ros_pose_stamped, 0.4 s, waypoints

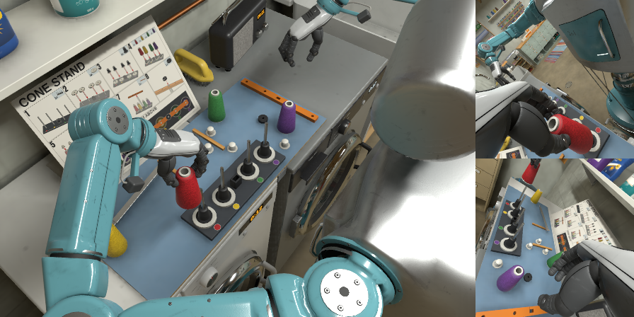R 448 -307 213, 0 0 -100, 57 82 0, 35, tips 15 22 124, 21 71 125, 4 72 125. L 410 164 247, -1 0 -100, 29 96 0, 31, tips 15 -25 124, 22 -71 125, 4 -72 125. Base. Camera 64 435 859, 38 -47 -79, -78 -62 0
right_pose: {position: {x: 0.4475, y: -0.3067, z: 0.2126}, orientation: {x: -0.300, y: -0.954, z: 0.001, w: 0.000}}
right_gripper: {position: 0.0347}
right_thumb: {thumb_x: 0.0150, thumb_y: 0.0220, thumb_z: 0.1240}
right_index: {index_x: 0.0212, index_y: 0.0714, index_z: 0.1254}
right_middle: {middle_x: 0.0043, middle_y: 0.0721, middle_z: 0.1253}
left_pose: {position: {x: 0.4096, y: 0.1637, z: 0.2471}, orientation: {x: -0.148, y: -0.989, z: 0.001, w: 0.004}}
left_gripper: {position: 0.0314}
left_thumb: {thumb_x: 0.0149, thumb_y: -0.0248, thumb_z: 0.1241}
left_index: {index_x: 0.0216, index_y: -0.0709, index_z: 0.1252}
left_middle: {middle_x: 0.0041, middle_y: -0.0716, middle_z: 0.1254}
base: {forward: 0.0000, left: 0.0000, turn_left: 0.000}

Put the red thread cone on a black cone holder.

right_pose: {position: {x: 0.4474, y: -0.3067, z: 0.2128}, orientation: {x: -0.300, y: -0.954, z: 0.000, w: 0.000}}
right_thumb: {thumb_x: 0.0149, thumb_y: 0.0220, thumb_z: 0.1239}
right_middle: {middle_x: 0.0044, middle_y: 0.0719, middle_z: 0.1252}
left_pose: {position: {x: 0.4135, y: 0.1289, z: 0.2570}, orientation: {x: -0.245, y: -0.969, z: 0.000, w: 0.003}}
left_gripper: {position: 0.0167}
left_thumb: {thumb_x: 0.0162, thumb_y: -0.0392, thumb_z: 0.1206}
left_index: {index_x: 0.0210, index_y: -0.0614, index_z: 0.1233}
left_middle: {middle_x: 0.0042, middle_y: -0.0671, middle_z: 0.1242}
